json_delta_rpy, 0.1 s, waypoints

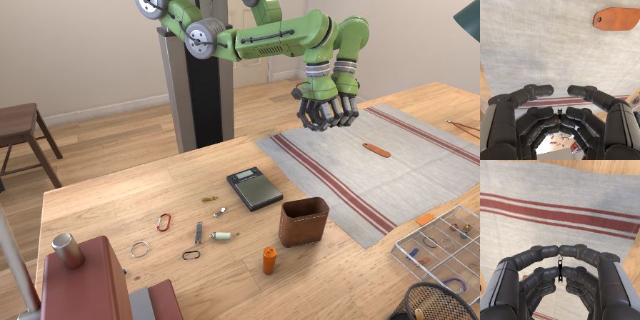R 512 120 76, 20 6 -98, -97 -16 -21, 0, tips 18 -8 130, 18 6 130, -18 9 131, -18 -9 131. L 505 171 68, 24 -30 -92, 97 15 20, 18, tips 18 17 131, 18 -17 131, -18 -17 131, -18 17 131. Camera 991 -382 454, -71 37 -59, 47 88 -1

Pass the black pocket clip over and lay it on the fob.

{"right": {"position": {"x": -0.4, "y": -0.1, "z": 0.1}, "thumb": {"thumb_x": 0.0, "thumb_y": 1.3, "thumb_z": -0.4}, "index": {"index_x": 0.0, "index_y": -1.9, "index_z": -0.6}, "middle": {"middle_x": 0.0, "middle_y": -4.8, "middle_z": -2.4}, "ring": {"ring_x": 0.0, "ring_y": 4.1, "ring_z": -2.2}}, "left": {"position": {"x": -1.1, "y": 0.2, "z": 0.1}, "rotation": {"roll": -0.1, "pitch": 0.0, "yaw": 0.0}, "thumb": {"thumb_x": 0.0, "thumb_y": -0.1, "thumb_z": 0.0}, "index": {"index_x": 0.0, "index_y": -0.3, "index_z": 0.1}, "middle": {"middle_x": 0.0, "middle_y": -0.5, "middle_z": 0.0}, "ring": {"ring_x": 0.0, "ring_y": 0.5, "ring_z": -0.1}}}
